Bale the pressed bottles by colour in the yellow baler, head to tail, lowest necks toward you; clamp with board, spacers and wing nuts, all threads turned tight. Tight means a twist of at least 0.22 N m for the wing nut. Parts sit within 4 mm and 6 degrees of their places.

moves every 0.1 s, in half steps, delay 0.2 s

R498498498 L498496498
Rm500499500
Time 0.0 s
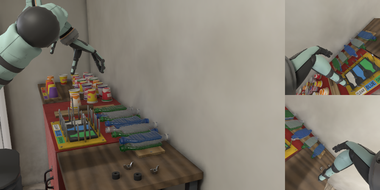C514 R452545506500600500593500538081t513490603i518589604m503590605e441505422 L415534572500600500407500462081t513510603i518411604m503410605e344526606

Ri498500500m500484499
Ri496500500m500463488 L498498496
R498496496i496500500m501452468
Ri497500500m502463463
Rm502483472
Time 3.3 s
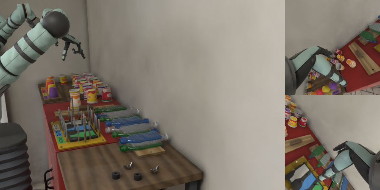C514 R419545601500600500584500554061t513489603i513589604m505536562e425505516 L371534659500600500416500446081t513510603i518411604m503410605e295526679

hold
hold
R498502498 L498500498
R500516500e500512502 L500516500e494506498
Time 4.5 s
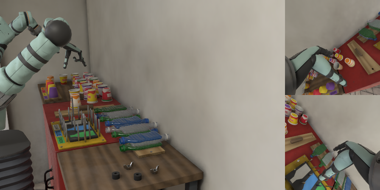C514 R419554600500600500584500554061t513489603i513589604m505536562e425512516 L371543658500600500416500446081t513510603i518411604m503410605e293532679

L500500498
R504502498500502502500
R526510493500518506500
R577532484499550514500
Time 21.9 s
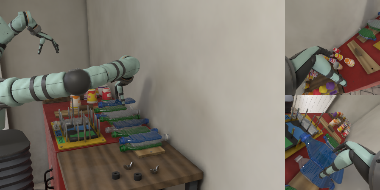C514 R464588579501600500462500593048t513496605i513577605m505536555e442551496 L371543658500600500416500446081t513510603i518411604m503410605e293532679

R368494495500500502500e482480461
R368500497
R372508497500502502500m500501499
R402530497
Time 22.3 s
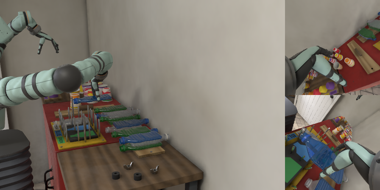C514 R439587578502600500463501593048t513496605i513577605m505536554e437546486 L371543658500600500416500446081t513510603i518411604m503410605e293532679

R436550497
R468550498
R490534497
R496516498
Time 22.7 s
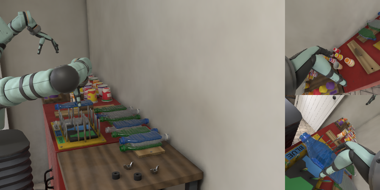C514 R424597578501600500464501593049t513496605i513577605m505537553e437548485 L371543658500600500416500446081t513510603i518411604m503410605e293532679

hold
hold
hold
hold
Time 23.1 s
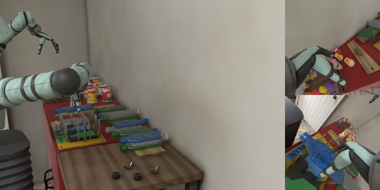C514 R424599578501600500463500593049t513496605i513577605m505537553e438549485 L371543658500600500416500446081t513510603i518411604m503410605e293532679

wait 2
R498510498
R498526498
R500550498
R500568498
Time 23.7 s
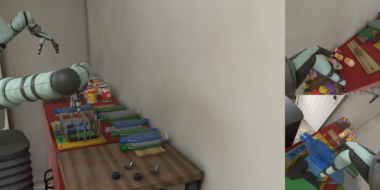C514 R424602578501600500463500593049t513496605i513577605m505537553e438550485 L371543658500600500416500446081t513510603i518411604m503410605e293532679

R498568498500502500500
R498560498t499506501m500501500
R498544500
R498526500
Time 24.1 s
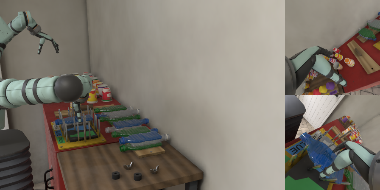C514 R424615578500600500464500593049t513496605i513577605m505537553e440557486 L371543658500600500416500446081t513510603i518411604m503410605e293532679

R496510500e504502506
Re502496504
hold
R500496498
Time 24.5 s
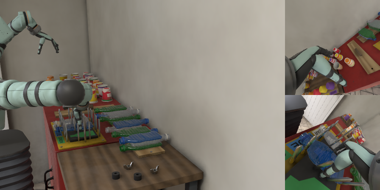C514 R424621578500600500464500593049t512496605i513577605m505538553e440559487 L371544658500600500416500446081t513510603i518411604m503410605e293533679

hold
Rt500504501i500495501
R498498500t500501500i500498500
R498500500t500499500i500501500
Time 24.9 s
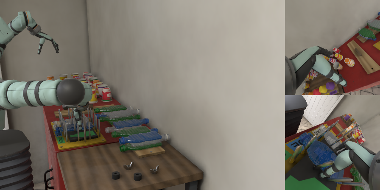C514 R424621578500600500464500593049t512496605i513577605m505538553e440558487 L371543658500600500416500446081t513510603i518411604m503410605e293532679

Rt500499500i500501500
Rt500499500i500502500
Rt500499500i500502500
Rt500498499i500504500
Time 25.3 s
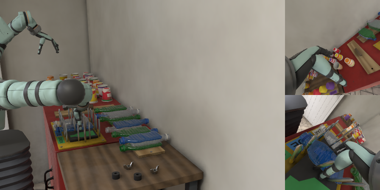C514 R424621578500600500464500593053t512493604i512580605m505538553e440559487 L371543658500600500416500446081t513510603i518411604m503410605e293532679

Ri500503500
Rt500498500i500504500m500499502
Rt501499500i501504499m500499505
Rt501500500i500503499
Rm500500505
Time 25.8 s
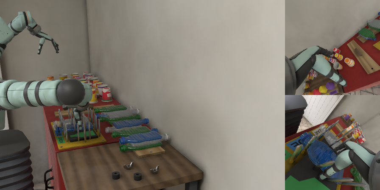C514 R424621578500600500464500593057t512492604i513586605m505537555e440559487 L371543658500600500416500446081t513510603i518411604m503410605e293532679

Rt500502501i500501500m500500505
R498496496
R498492496
R498482496
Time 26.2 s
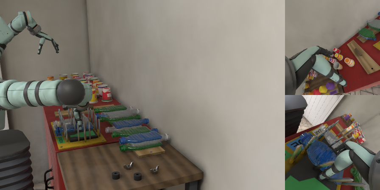C514 R424621578500600500464500593056t512493604i513585605m505537561e440559487 L371543658500600500416500446081t513510603i518411604m503410605e293532679

R498470498
R498446500
R498422500m500500501
R498404500
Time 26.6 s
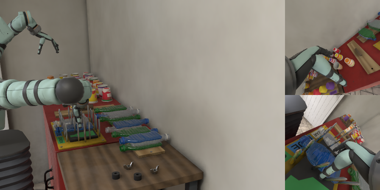C514 R424614578500600500464500593055t512494604i513585605m505537562e439555485 L371543658500600500416500446081t513510603i518411604m503410605e293532679

R502396500500494500500
R514406495498472496500
R527426489498450492500
R535456486498436492500
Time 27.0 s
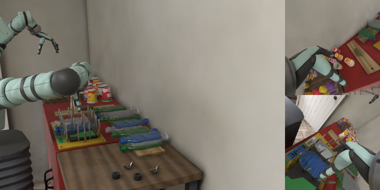C514 R425593577502600499456502590055t512494605i513585605m505537563e437548485 L371543658500600500416500446081t513510603i518411604m503410605e293532679

R541484484497428490500
R543494484497426488500
R543496482497426488500e510488545
R541496482497426488500
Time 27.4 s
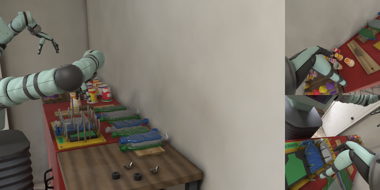C514 R435587574510600501417507555055t512494604i513585605m505537563e440547492 L371543658500600500416500446081t513510603i518411604m503410605e293532679

R541496482497426486500
R541496482495426486500
R543498480495426486500
R545498480495426486500
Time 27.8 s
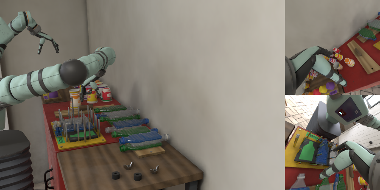C514 R444587571516598507401516502055t512494604i513585605m505537563e441543501 L371543658500600500416500446081t513510603i518411604m503410605e293533679

R547498481495426488500
R549500479495424490500
R551502477492424492500
R555504475490426493500
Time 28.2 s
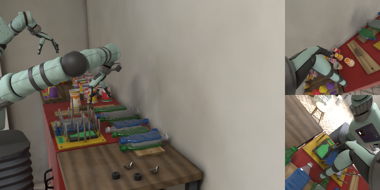C514 R455586567517597514417522448055t512494604i513585605m505537563e440537508 L371543658500600500416500446081t513510603i518411604m503410605e293533679

R560506473488426495500
R564510471486426499500
R568512472484426499500
R568512472482424499500
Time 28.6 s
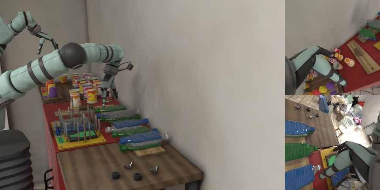C514 R469588561508599514465516408055t512494604i513585605m505537563e437531514 L371543658500600500416500446081t513510603i518411604m503410605e293533679

R566514470482424501500
R568526472482426501500
R567540476484432499500
R551558483488452497500
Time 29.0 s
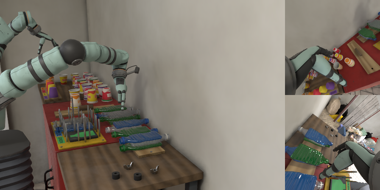C514 R483593555500600504519504402055t512494604i513585605m505537563e437530518 L371543658500600500416500446081t513510603i518411604m503410605e293533679

R535568490494472498500
R520556495
R508534498500496498500
R500516500
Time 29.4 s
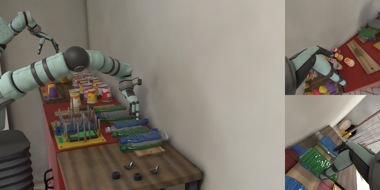C514 R490606554499600500536500407055t512494604i513585605m505537563e440537518 L371543658500600500416500446081t513510603i518411604m503410605e293533679

hold
hold
hold
hold
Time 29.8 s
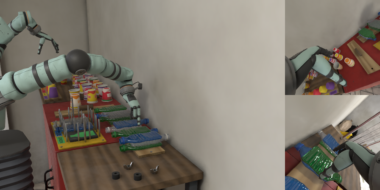C514 R490607554500600500537500407055t512494604i513585605m505537563e440538518 L371543658500600500416500446081t513510603i518411604m503410605e293532679

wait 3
R498506498t500497499i500503499
R498518496500502500500
R498534496500504500500
R498544498500506500500
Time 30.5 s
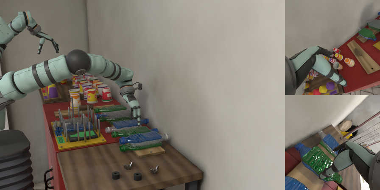C514 R490609554500600500537500407057t512493604i513587605m505537563e441540519 L371543658500600500416500446081t513510603i518411604m503410605e293533679

R498538498
R498526498500502500500
R498510498
hold
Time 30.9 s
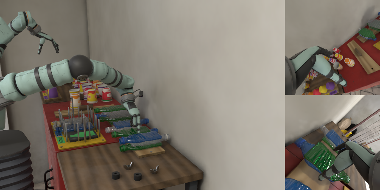C514 R490618554500600500533500406059t512491603i513588604m505537563e442545520 L371543658500600500416500446081t513510603i518411604m503410605e293533679

hold
hold
Rt500506501i500497501
Rt500509501i500495501
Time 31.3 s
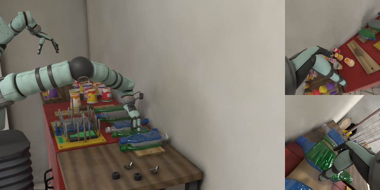C514 R490619554500600500533500406059t512491604i513588604m505537563e442545520 L371543658500600500416500446081t513510603i518411604m503410605e293533679

hold
Rt500505500i500494500
Ri500496500
Rt500504501i500496501m500500499
Rt500509501i500493502m500500497
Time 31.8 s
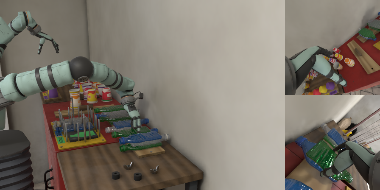C514 R490619554500600500533500406049t513499604i513582605m505537563e442545520 L371543658500600500416500446081t513510603i518411604m503410605e293533679

hold
R498496498t501509500i500491501m500500497
R498486498m500500497
R498472498
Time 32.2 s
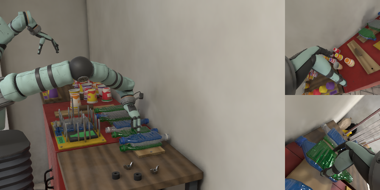C514 R490619554500600500533500406046t512500605i513581606m505537560e442545520 L371543658500600500416500446081t513510603i518411604m503410605e293533679

R498448500t500508501m500500497
R496424500
R486406499
R470396500m500500498
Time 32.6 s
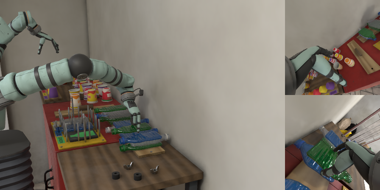C514 R490610554500600500533500406045t513501604i513580606m505537557e440539519 L371543658500600500416500446081t513510603i518411604m503410605e293532679

R438408503
R410432505500498500500
R390460504m500501498
R380484505498498502500
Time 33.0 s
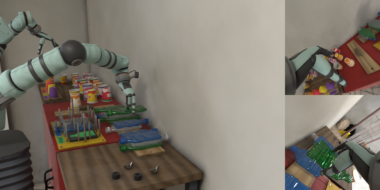C514 R480590555500600501534500406045t513501605i513580606m505537555e434525514 L371543658500600500416500446081t513510603i518411604m503410605e293532679

R377496507498498502500
R377500507
R378502505500498502500
R384510506
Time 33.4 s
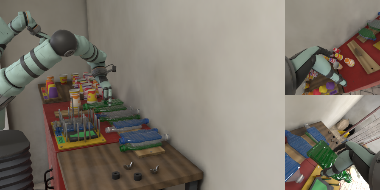C514 R455587556501600500536500407046t513501605i513580606m505538553e430520510 L371543658500600500416500446081t513510603i518411604m503410605e293533679

R414532503
R448552501500500504500e527538521
R476548499
R494532498
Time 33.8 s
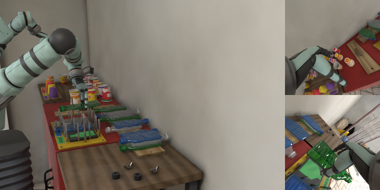C514 R433592558501600500537499407046t513501605i513580606m505538553e433523513 L371543658500600500416500446081t513510603i518411604m503410605e293532679

R498514498
R496502498
hold
hold
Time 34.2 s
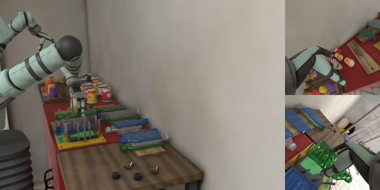C514 R432599558500600500537500407046t513501605i513580606m505538553e435526515 L371543658500600500416500446081t513510603i518411604m503410605e293532679

hold
hold
hold
hold
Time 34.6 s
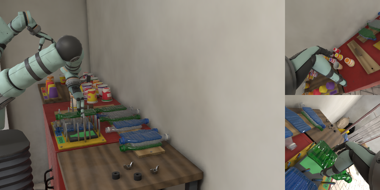C514 R432599558500600500537500407046t513501605i513580606m505538553e435526514 L371543658500600500416500446081t513510603i518411604m503410605e293532679

R500510498
R500526498
R500550496500498500500
R500568496
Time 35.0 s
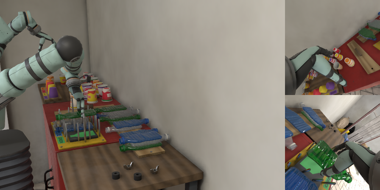C514 R432602558500600500537500407046t513501605i513580606m505538553e436528515 L371543658500600500416500446081t513510603i518411604m503410605e293532679

R500570498
R500560498
R498542498
R498526498
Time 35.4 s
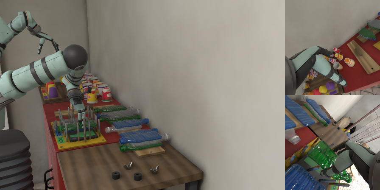C514 R432617558500600500537500407046t513501605i513580606m505538553e440537519 L371543658500600500416500446081t513510603i518411604m503410605e293532679

R496512498
hold
hold
R500498498
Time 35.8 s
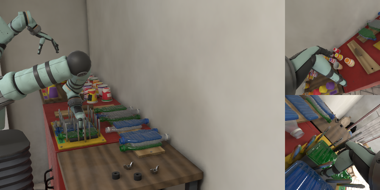C514 R432621558500600500537500407046t513501605i513580606m505538553e441540520 L371543658500600500416500446081t513510603i518411604m503410605e293532679

hold
Rt499508500
Rt499504500i500497500
R498498498t501500500i500499500
Rt501499500i500501500
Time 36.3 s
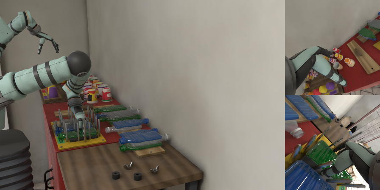C514 R432621558500600500537500407046t512501605i513580605m505538553e441540520 L371543658500600500416500446081t513510603i518411604m503410605e293532679

Rt501498500i500501500
Rt500498500i500502500
Rt500497500i500502500
Rt500494500i500505500m500499503
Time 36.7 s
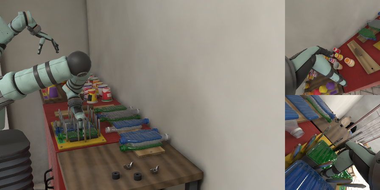C514 R432621558500600500537500407050t513498604i513582605m505538553e441540520 L371543658500600500416500446081t513510603i518411604m503410605e293532679

Ri500503500m500498506
Rm500498506
Rm500500506
R500498500t500499500
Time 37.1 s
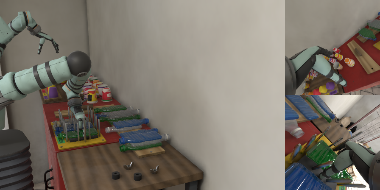C514 R432621558500600500537500407056t513493604i513586605m505536559e441540520 L371543658500600500416500446081t513510603i518411604m503410605e293532679

Ri500501500m500501503
R498498498
Rm500500501
R500496496
R500488496t500498500
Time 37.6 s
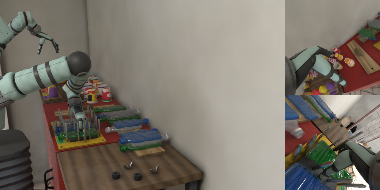C514 R432621558500600500537500407056t513493604i513586605m505537562e441540521 L371543658500600500416500446081t513510603i518411604m503410605e293532679

R498478496t500499500
R498458498
R498434498
R498412500
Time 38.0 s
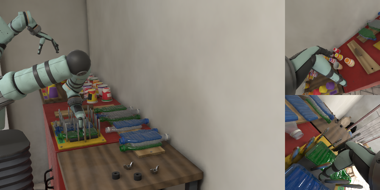C514 R432618558500600500537500407057t513492604i513586605m505537562e440537519 L371543658500600500416500446081t513510603i518411604m503410605e293532679

R498398500
R508400504502514498500
R526414509508538498500
R539438514512558497500
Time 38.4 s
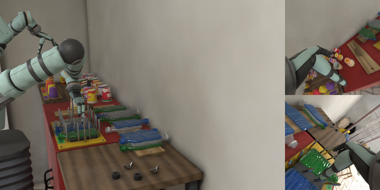C514 R433595558501600501533501406057t513492604i513586605m505537562e434524514 L371543658500600500416500446081t513510603i518411604m503410605e293532679

R545470516514568497500
R549490519516572495500
R547494519516572495500
R545494516516572497500
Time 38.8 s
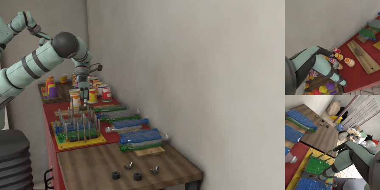C514 R443587563506599511485511402057t513491604i513586605m505537562e434525512 L371544658500600500416500446081t513510603i518411604m503410605e293532679

R543494516514572497500
R541496516512574497500
R539498516510574501500
R535500516508572502500
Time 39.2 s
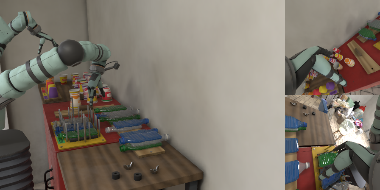C514 R453586567515598515435521427057t513491604i513586605m505537562e438532511 L371543658500600500416500446081t513510603i518411604m503410605e293532679

R533502516506572504500
R531504514506572506500
R527506512506572508500
R527506512503574510500
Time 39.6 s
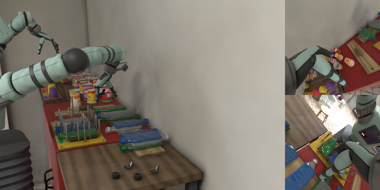C514 R461587571519598509406520474057t513491604i513586605m505537562e441539512 L371543658500600500416500446081t513510603i518411604m503410605e293532679

R529504512503574512500
R527504512503572510500
R527506512503572510500
R527506512503574510500
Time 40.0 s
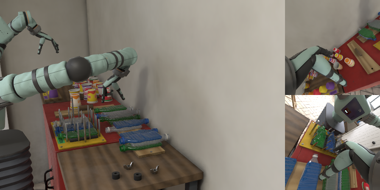C514 R468589574513599502405512530057t513491604i513586605m505537562e443546510 L371543658500600500416500446081t513510603i518411604m503410605e293532679

R529506512503574510500
R529512512503572510500
R529524512503572510500
R528542510504560508500
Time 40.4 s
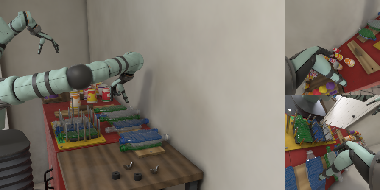C514 R474591576506600499430505571057t513491604i513586605m505537562e444552505 L371543658500600500416500446081t513510603i518411604m503410605e293532679

R524562507504538504500
R516564507502518502500
R506546504500506500500
R500522500
